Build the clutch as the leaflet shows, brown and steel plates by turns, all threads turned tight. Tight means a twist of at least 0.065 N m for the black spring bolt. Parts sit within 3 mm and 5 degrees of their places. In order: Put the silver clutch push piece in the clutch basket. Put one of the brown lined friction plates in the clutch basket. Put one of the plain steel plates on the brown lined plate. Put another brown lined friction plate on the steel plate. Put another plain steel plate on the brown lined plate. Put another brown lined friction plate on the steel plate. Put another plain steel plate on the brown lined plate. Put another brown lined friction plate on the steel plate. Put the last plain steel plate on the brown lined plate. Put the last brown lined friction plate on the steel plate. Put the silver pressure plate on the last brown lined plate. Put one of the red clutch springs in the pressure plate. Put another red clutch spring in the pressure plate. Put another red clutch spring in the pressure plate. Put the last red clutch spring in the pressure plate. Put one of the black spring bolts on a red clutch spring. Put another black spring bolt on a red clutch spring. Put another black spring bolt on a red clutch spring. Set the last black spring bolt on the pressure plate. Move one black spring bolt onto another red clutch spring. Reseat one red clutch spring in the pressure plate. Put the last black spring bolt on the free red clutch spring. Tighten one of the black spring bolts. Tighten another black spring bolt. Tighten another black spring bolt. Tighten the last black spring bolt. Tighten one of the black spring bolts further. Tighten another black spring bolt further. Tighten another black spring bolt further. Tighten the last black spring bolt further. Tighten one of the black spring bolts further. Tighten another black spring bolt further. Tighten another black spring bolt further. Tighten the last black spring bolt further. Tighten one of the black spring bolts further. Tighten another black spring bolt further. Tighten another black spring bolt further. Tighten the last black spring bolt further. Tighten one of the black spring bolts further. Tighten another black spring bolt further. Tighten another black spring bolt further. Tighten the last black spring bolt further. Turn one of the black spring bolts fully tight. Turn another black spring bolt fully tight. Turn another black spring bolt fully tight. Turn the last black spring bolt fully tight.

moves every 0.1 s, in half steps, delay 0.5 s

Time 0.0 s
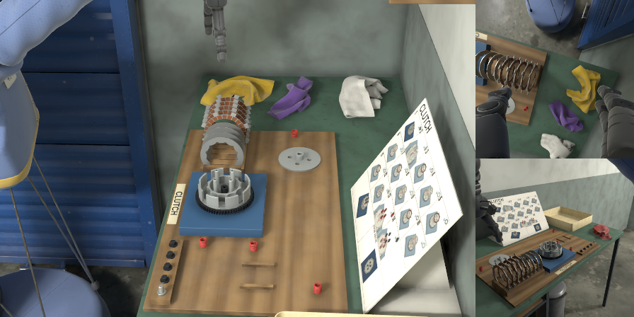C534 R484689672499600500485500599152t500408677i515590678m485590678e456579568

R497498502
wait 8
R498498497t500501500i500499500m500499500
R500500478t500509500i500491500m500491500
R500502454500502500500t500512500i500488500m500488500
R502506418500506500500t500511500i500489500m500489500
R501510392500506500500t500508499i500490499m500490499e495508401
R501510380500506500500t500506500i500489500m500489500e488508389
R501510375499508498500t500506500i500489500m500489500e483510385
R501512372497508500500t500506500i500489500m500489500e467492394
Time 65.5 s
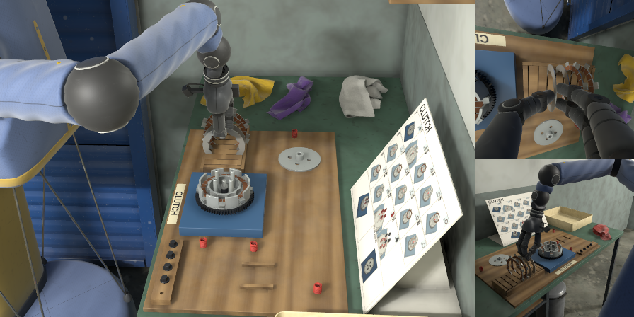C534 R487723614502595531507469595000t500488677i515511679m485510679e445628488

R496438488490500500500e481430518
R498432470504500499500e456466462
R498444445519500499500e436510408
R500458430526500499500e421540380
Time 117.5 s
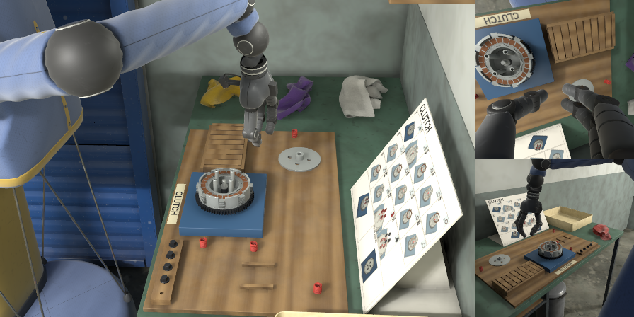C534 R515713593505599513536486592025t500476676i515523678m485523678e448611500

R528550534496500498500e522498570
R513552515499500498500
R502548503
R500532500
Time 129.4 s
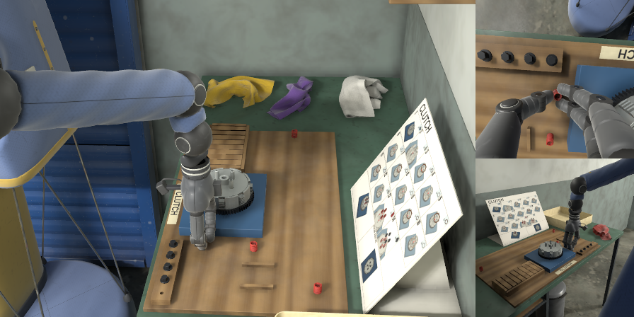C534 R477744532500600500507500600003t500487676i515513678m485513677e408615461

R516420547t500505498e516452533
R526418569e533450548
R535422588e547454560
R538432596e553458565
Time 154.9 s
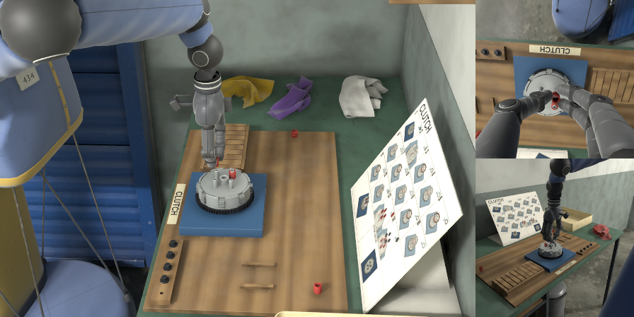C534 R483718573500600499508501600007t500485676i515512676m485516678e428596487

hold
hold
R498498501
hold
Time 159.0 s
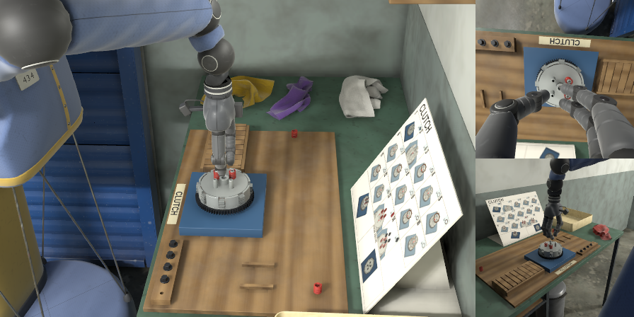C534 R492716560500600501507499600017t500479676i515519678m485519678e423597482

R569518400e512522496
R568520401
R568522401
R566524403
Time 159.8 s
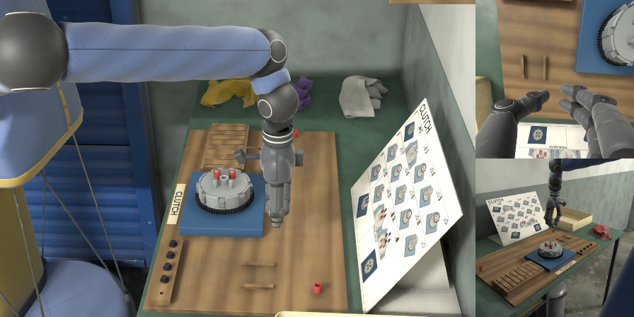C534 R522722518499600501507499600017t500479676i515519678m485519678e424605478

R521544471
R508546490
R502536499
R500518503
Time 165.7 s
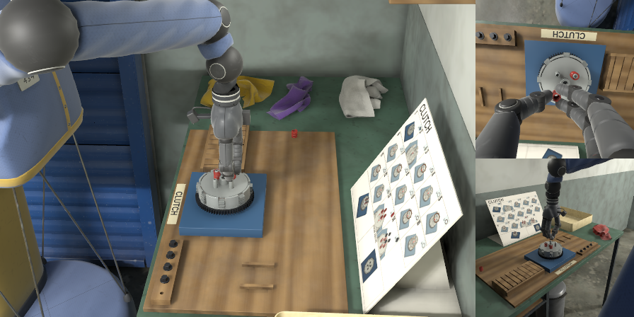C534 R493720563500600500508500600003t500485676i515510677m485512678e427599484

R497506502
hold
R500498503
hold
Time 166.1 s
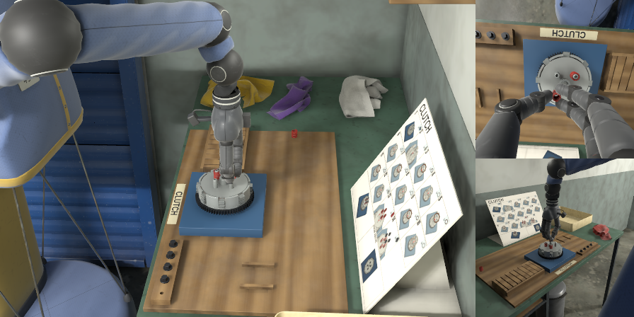C534 R493722563500600500508500600003t500485676i515510677m485512678e428601484

hold
Rt500503499i500499499m500498499
Rt500501500i500499500m500499500
Rt500498500i500502500m500501500
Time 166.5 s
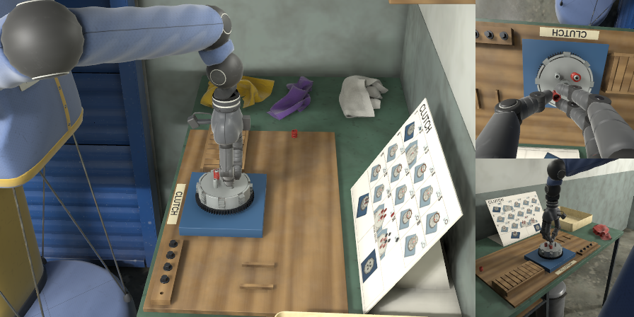C534 R493723563500600500508500600003t500485676i515510677m485512678e428601483

Rt500498500i500502500m500502500
hold
hold
hold
hold
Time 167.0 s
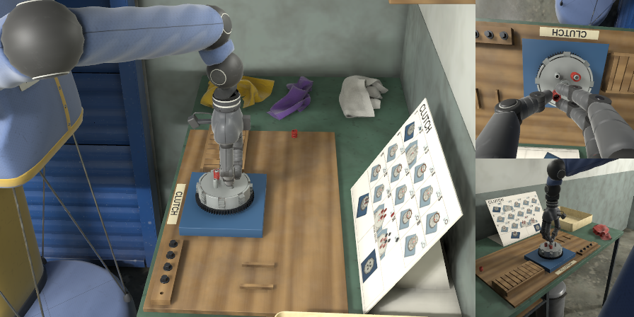C534 R493723563500600500508500600004t500485676i515511677m485513678e428601483

R500486503
R498468504
R506460525t500497500i500503500m500503500e503478518
R519466562e529480545
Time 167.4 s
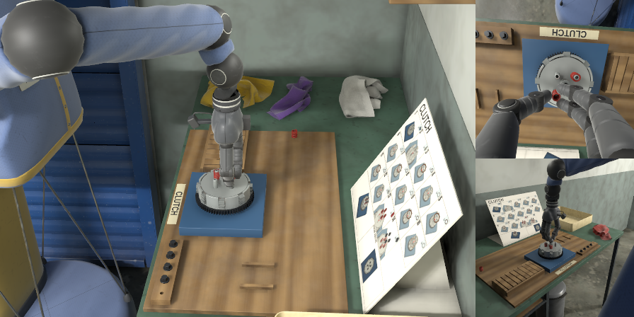C534 R493723563500600500508500600008t500483676i515512677m485515678e428601483

R533480599i500504500m500504500e558488572
R541492618i500504501e571496587
R546502626t500499500i500504501m500502500e575504594
R550508624e573510598
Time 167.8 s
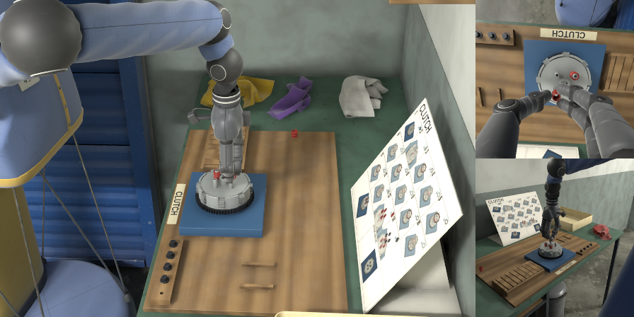C534 R493718564500600500508500600009t500483676i515513677m485515678e427599485

R552512620502500499500i500502501e570516600
R557516621e567522602
R560520617e563526605
R561522616e560530607
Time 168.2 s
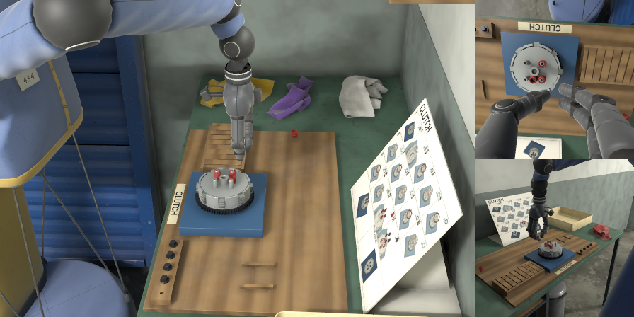C534 R502716586499600499508501600015t500480676i515517677m485519678e441596503

R563524615e555534610
R566526615e550536617
R561528609e542538610
R556526598e536536604
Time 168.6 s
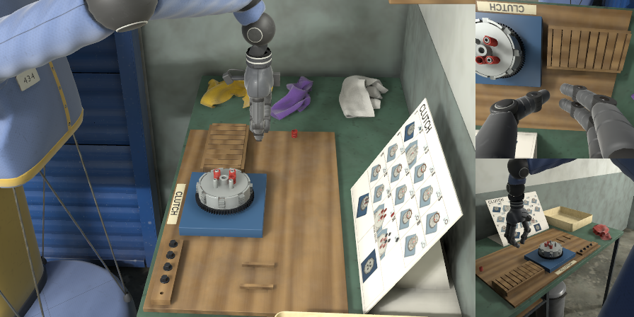C534 R516721614499600500508500600017t500480676i515519678m485519678e455599526

R541534573
R525546543
R511548519
R503538505
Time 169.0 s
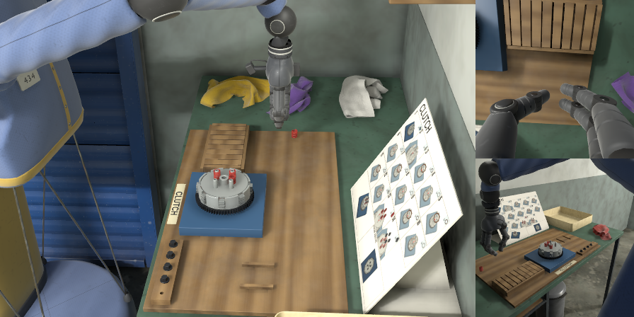C534 R528726634499600500508500600017t500479676i515519678m485519678e466606550

R500524500
hold
R498502501
R498498501
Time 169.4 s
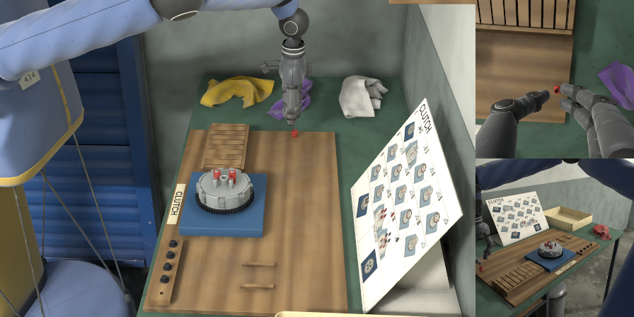C534 R534735645499600500508500600017t500479676i515519678m485519678e471613562

hold
hold
hold
hold
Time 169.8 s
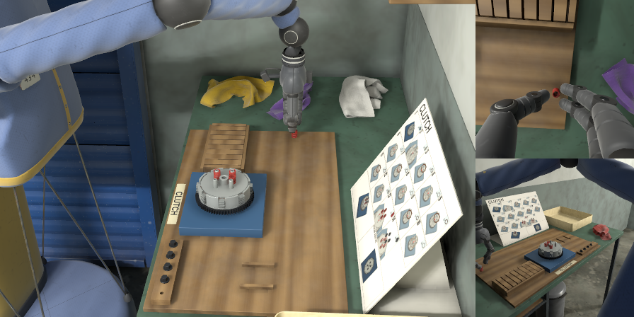C534 R534738645500600500508500600017t500479676i515519678m485519678e472616562

R503506500
R506514501
R506520501
R503518500
R500516500
R498512501t500503500i500496500m500496500
Rt500504500i500495500m500495500
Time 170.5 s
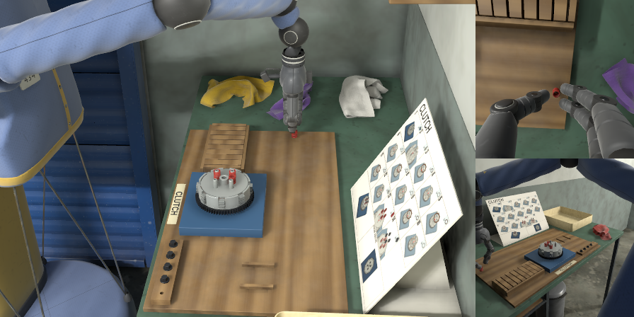C534 R535739645500600500508500600017t500479676i515519678m485519678e472617562

Ri500495500
R498498501t500504500i500496500m500496500
Rt500501500i500498500m500499500
Rt500504499i500496499m500496499
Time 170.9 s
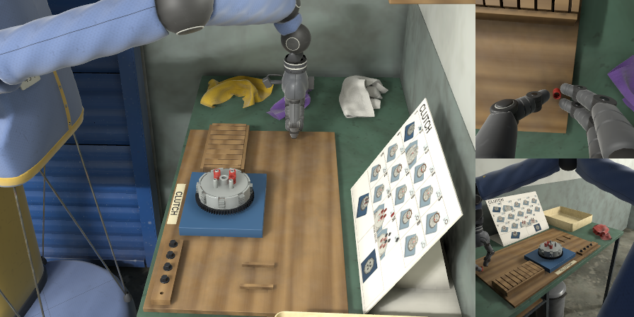C534 R535743645500600500508500600017t500480676i515519678m485519678e473619562

Rt500507497i500494497m500494497
hold
Rt500507497i500495498m500494498
hold
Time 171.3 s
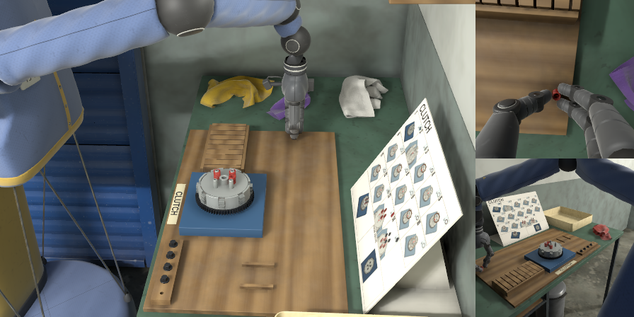C534 R535744645500600500508500600008t500484676i515514678m485514678e473620562

R497494502
R497478502t500506498m500494498e495484506
R497458500e491474501
R490440485e486466483
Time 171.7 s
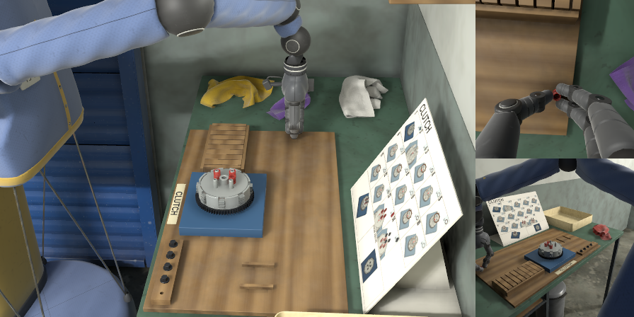C534 R535744645500600500508500600003t500486675i515511677m485513677e473620562

R478434464e481462459
R457444435e475460425
R440456407t500507498m500493498e468464398
R433464393t500507497e460468384
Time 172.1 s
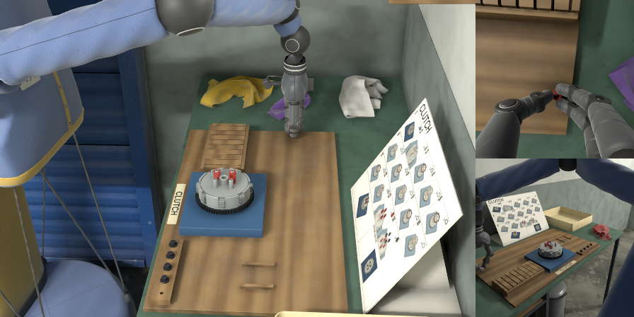C534 R535740645500600500507500600003t500486675i515511677m485513678e472616562

R432464392i500495498e456472384
R430466393t500507497m500493497e451474388
R431468394e446476391
R430468393e440478393
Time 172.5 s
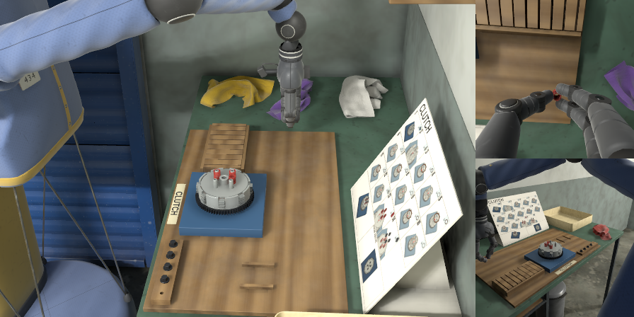C534 R529730635500600500508500600003t500486675i515511677m485513678e466607547

R432468392e437480395
R432472392e432484399
R431474390e426486398
R430478393e423492400
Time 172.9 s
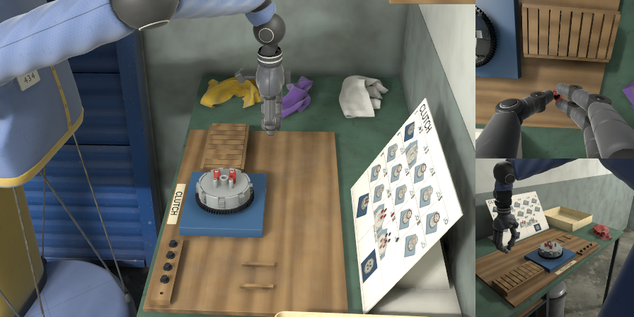C534 R515723613501600501507499600002t500487675i515511677m485512678e455601523

R434484395e422498406
R442494406e431506419
R451504422e443510435
R465510446
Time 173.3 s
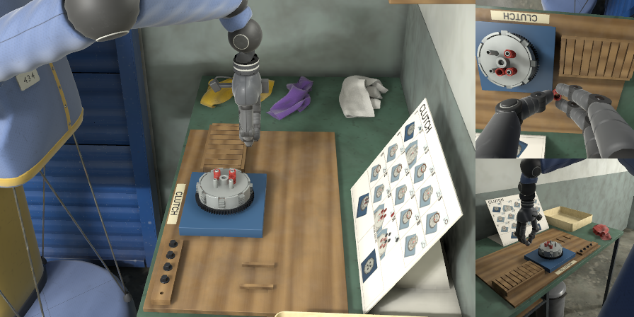C534 R501717590501600501508499600002t500487675i515511677m485512678e440596501

R478514469
R491516487
R498516497
R498510501
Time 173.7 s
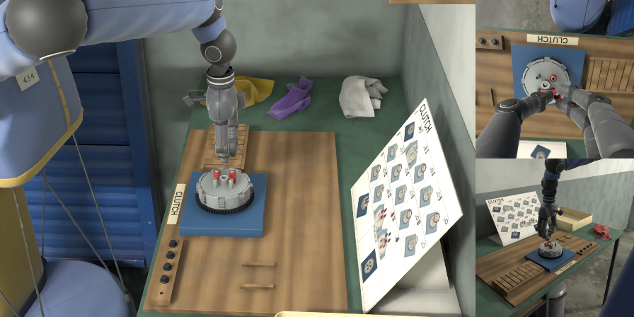C534 R488715569501600501507499600002t500487675i515511677m485512678e424596484

R498502501
hold
R500498503
hold
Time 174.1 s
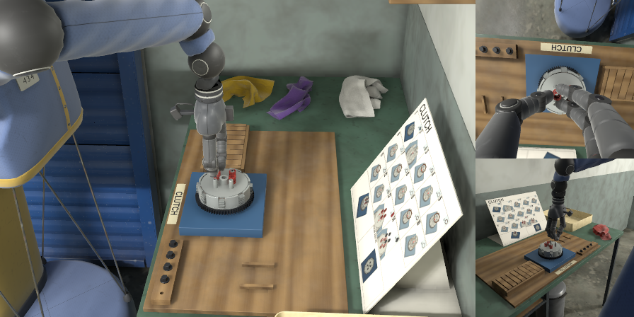C534 R484718563500600501507499600002t500487675i515511677m485512678e422599480

hold
hold
hold
hold
hold
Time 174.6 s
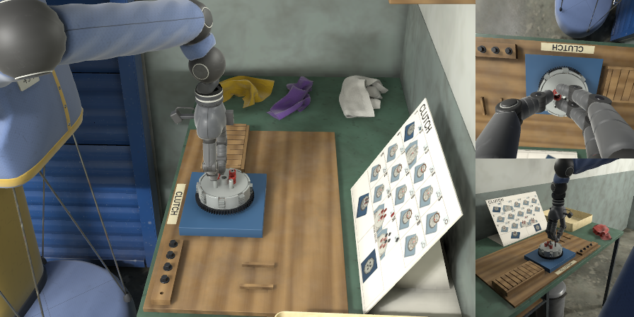C534 R484719563500600500508500600002t500487675i515511677m485512678e423599480

R498500504
R498504504
R498506504
R500506503
R500506503
R498506501
R498506501
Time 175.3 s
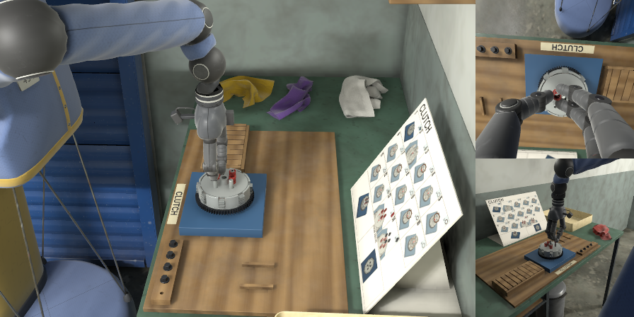C534 R484720563500600500508500600002t500487675i515511677m485512678e423600480

R500504503
hold
hold
hold
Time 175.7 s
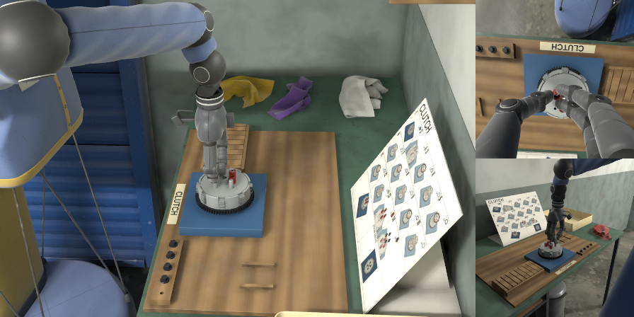C534 R484722563500600500508500600002t500487675i515511677m485512678e424601480

Rt500506498m500495498
Rt500502499i500499500m500499499
Rt500497501i500504501m500503500
Rt500495501i500505501m500504500
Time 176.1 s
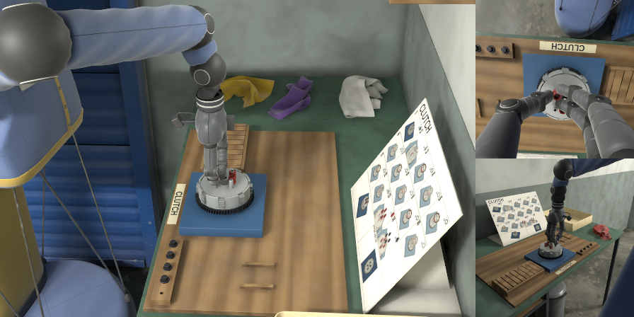C534 R484723563500600500508500600002t500487675i515511677m485512678e424601480

Ri500505501m500504501
Rt500497501i500504501
Rt500499500i500502500m500501500
Ri500501500
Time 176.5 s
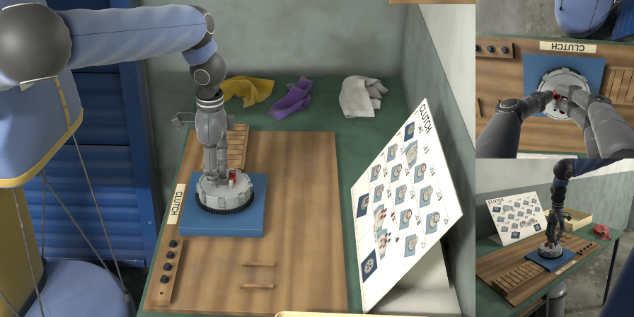C534 R484723563500600500508500600004t500486676i515512677m485513678e424601480

R497490502i500499500
R497474502
R498464501
R500466503e488484501
R500478503e491486501
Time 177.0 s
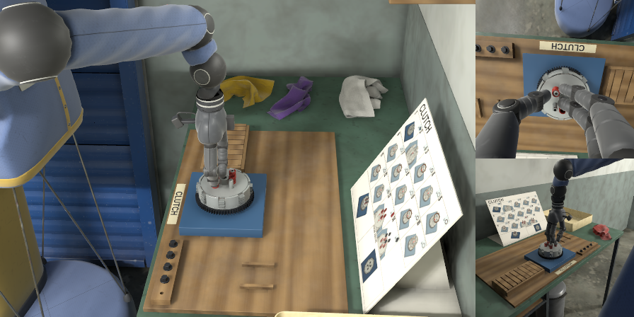C534 R484723563500600500508500600013t500482677i515517678m485517678e424601480

R500488503e497496500
hold
hold
hold
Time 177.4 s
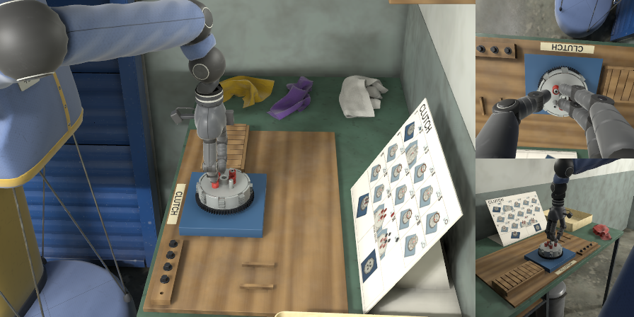C534 R484718563500600500508500600012t500482676i515516678m485517678e422598480

Rt500497502i500504501m500504502
Rt500479507i500522506m500521506
Rt500457507i500548506m500542506
Rt500439500i500556501m500561500
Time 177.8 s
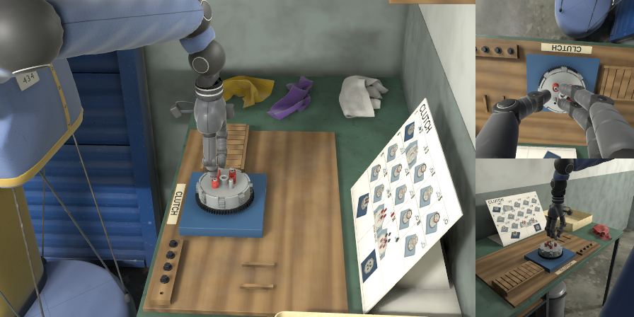C534 R484716563500600500508500600012t500482676i515516678m485517678e422597480

Rt500447494i500553494m500550496
Ri500534493m500536493
Rt500484495
hold
